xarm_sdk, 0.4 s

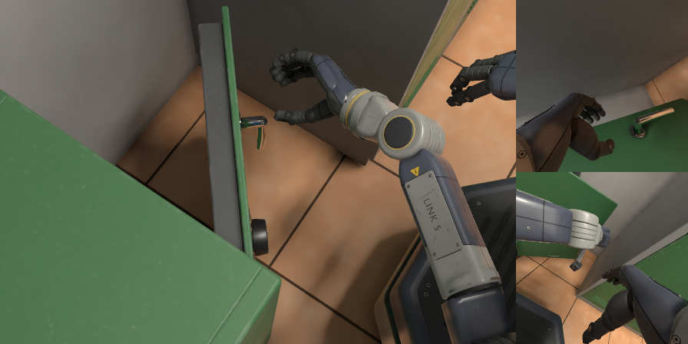R 271 -117 446, 0 0 -100, 100 0 0, 96, tips 15 -12 123, 21 106 124, 4 106 125, -13 107 122, -28 104 102. L 548 -20 365, 73 41 -55, -49 87 0, 46, tips 15 -16 124, 21 -77 125, 4 -77 126, -12 -78 122, -27 -80 109. Camera 333 373 1187, 20 -30 -93, -83 -56 0
right.set_servo_cartesian([271.4, -116.7, 446.3, -179.9, 0.0, 90.0])
right.set_gripper_position(850)
right.move_thumb(14.9, -12.0, 123.1)
right.move_index(21.1, 105.6, 124.2)
right.move_middle(3.9, 106.3, 125.3)
right.move_ring(-12.6, 106.7, 121.6)
right.move_little(-28.2, 104.3, 102.2)
left.set_servo_cartesian([548.1, -20.1, 365.3, 180.0, 56.7, -150.5])
left.set_gripper_position(405)
left.move_thumb(15.1, -16.4, 124.0)
left.move_index(21.0, -77.4, 125.0)
left.move_middle(4.2, -77.0, 125.7)
left.move_ring(-12.5, -78.3, 121.7)
left.move_little(-27.2, -79.7, 109.2)

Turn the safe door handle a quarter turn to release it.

right.set_servo_cartesian([272.4, -117.2, 402.7, -180.0, 0.0, 90.0])
left.set_servo_cartesian([547.9, -20.4, 321.9, 180.2, 56.6, -150.3])
left.set_gripper_position(407)
left.move_thumb(15.2, -16.1, 124.0)
left.move_index(20.9, -77.6, 125.0)
left.move_middle(4.2, -76.9, 125.7)
left.move_ring(-12.5, -78.1, 121.6)
